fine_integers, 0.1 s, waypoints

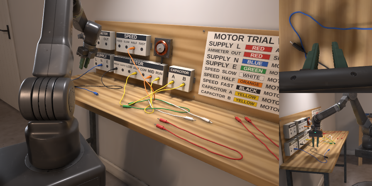R 352 553 928, -15 37 -92, 93 38 0, 24. Base. Camera -32 -545 1187, 55 76 -34, 82 -57 5
35168,55252,92828,-15547,-23064,-3207,2411,0,0,0

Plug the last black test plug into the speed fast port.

32901,53970,92226,-12012,-25190,-2239,2411,-2,56,0
